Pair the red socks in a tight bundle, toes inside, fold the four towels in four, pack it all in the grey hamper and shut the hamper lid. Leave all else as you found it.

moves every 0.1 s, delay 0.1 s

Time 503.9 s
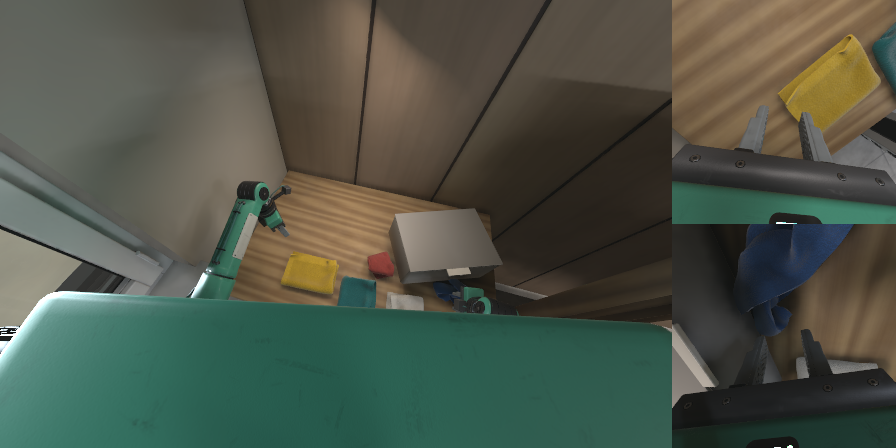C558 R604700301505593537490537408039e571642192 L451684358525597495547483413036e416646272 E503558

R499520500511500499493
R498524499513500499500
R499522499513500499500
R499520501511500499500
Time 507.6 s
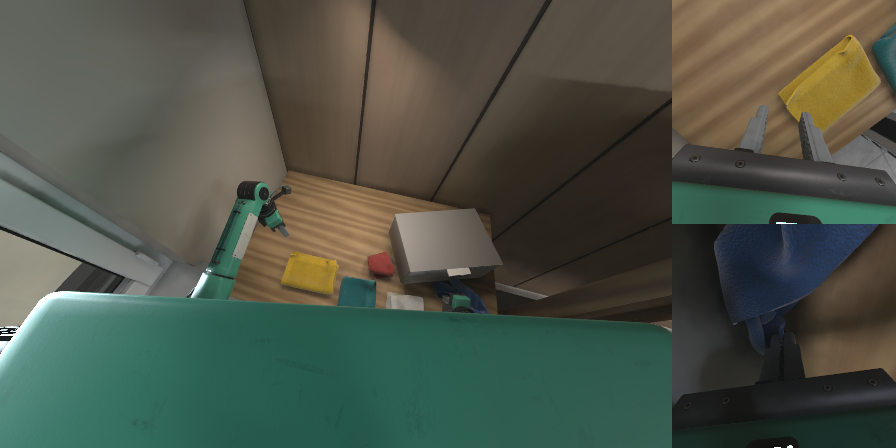C558 R604717307507579561491561421003e569642192 L451684358525597495547483413036e416646272 E503558

R496479489
R496478488499500500500
R496475487499500500500
R495475486498500500500
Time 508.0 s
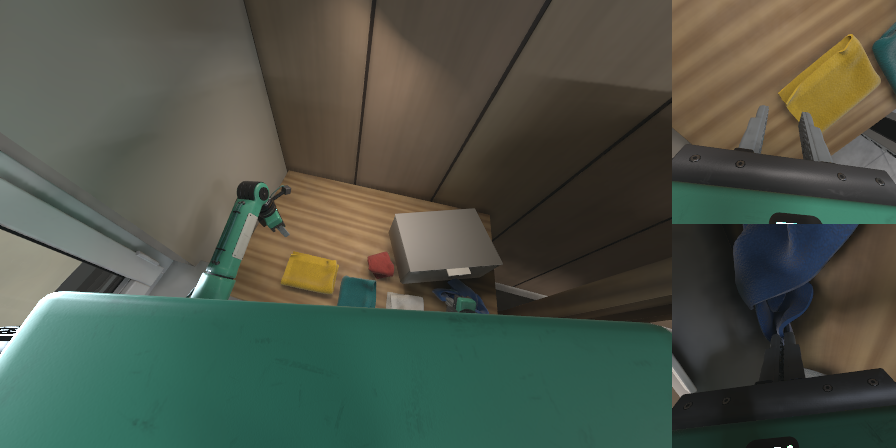C558 R603708303507580559491560420003e567639187 L451684358525597495547483413036e416646272 E503558

R496483491
hold
hold
hold
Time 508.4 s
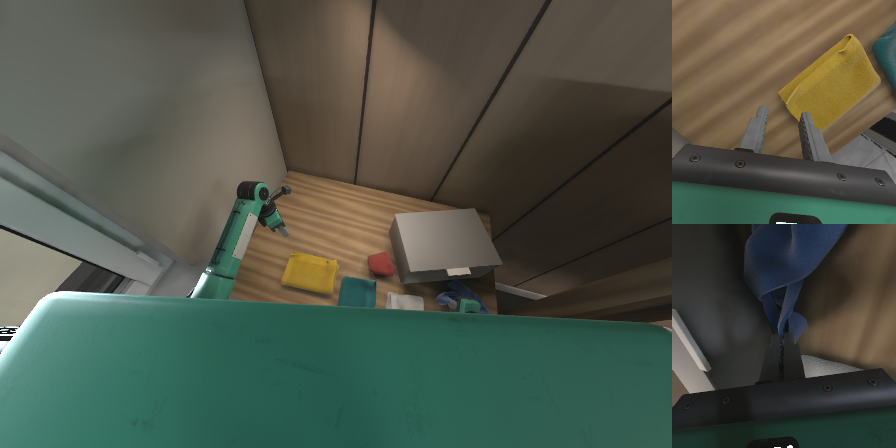C558 R602703300507581558491558419003e565637183 L451684358525597495547483413036e416646272 E503558

hold
R500499499
hold
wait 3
R500485500494499504500
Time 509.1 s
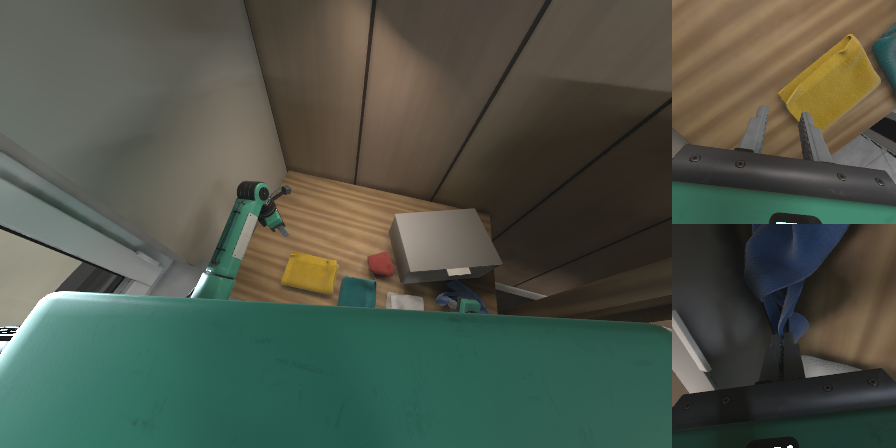C558 R602703300507581558491559419003e565637183 L451684358525597495547483413036e416646272 E503558

R500470500488499508500e521505509
R500462500485499509500e528507514
R500463500485499509500e530508519
R499463501485499510500e532509524
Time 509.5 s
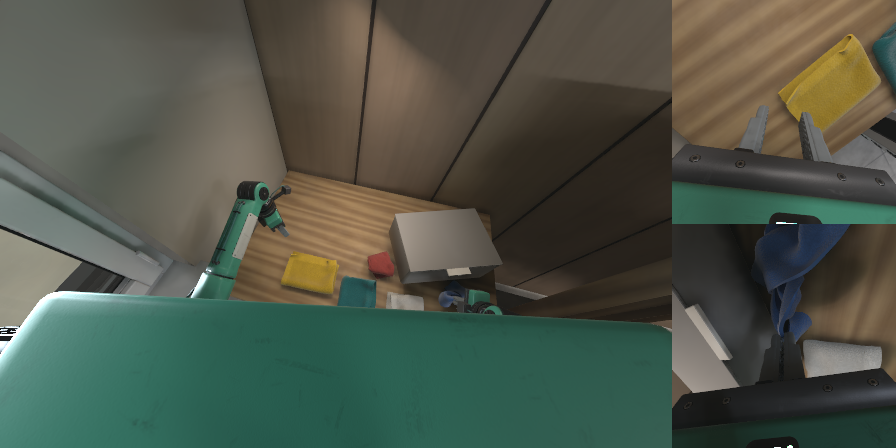C558 R601691300498589545487544411003e571638186 L451684358525597495547483413036e416646272 E503558

R499464501486499510500
R498464501493500511500
R498464501501500513500
R497464502507500514500
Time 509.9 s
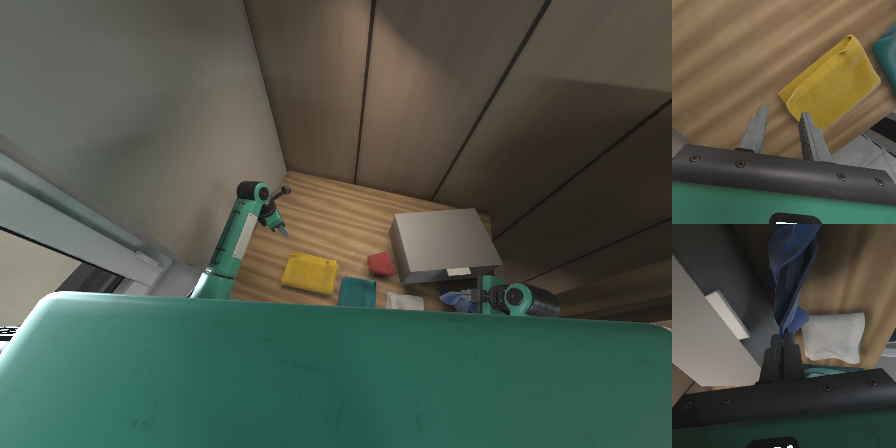C558 R601677301484593532483530406003e582641194 L451684358525597495547483414036e416646272 E503558

R496464502509501514500
R496465503510501514500
R496467504511501514500
R496469504512501512500
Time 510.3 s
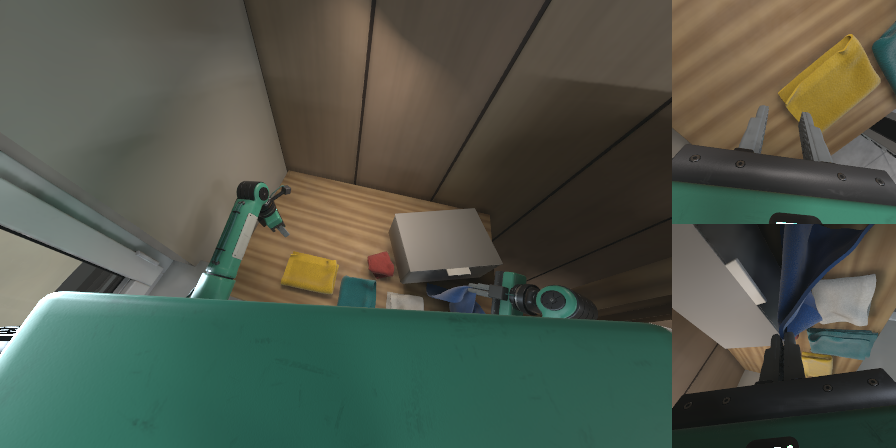C558 R600662302467583544476537410003e583641195 L451684358525597495547483413036e416646272 E503558

R496471503514502510500
R496473503515502507500
R496474503517501505500
R496474503517501504500
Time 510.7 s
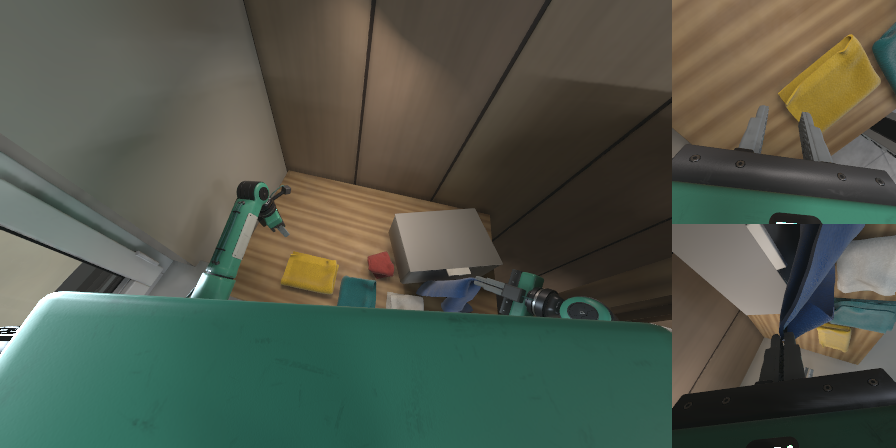C558 R598651304458568559469550420003e578642194 L451684358525597495547483413036e416646272 E503558

R496475503518501504500
R496477504518501503500
R496478504518501503500
R496479503517502503500
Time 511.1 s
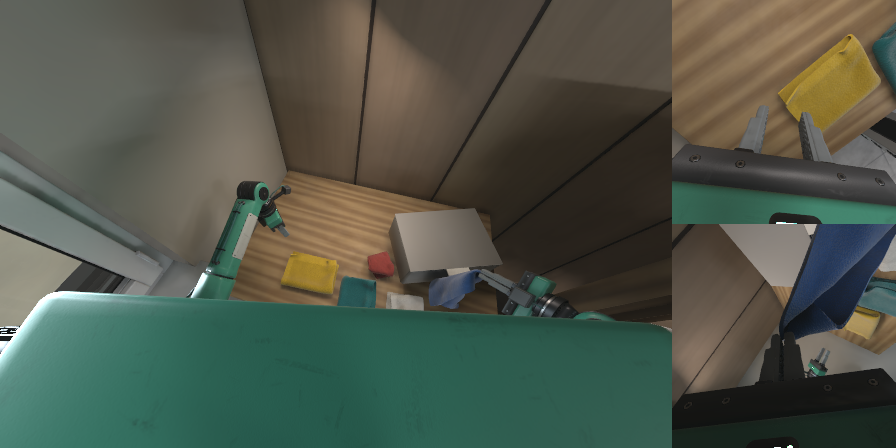C558 R596641306455549575465567435002e570642193 L451684358525597495547483413036e416646272 E503558

R496480503518502504500e473503506
R495481503518501504500e473503509
R496484503517501503500e477503509
R498490502511501502500
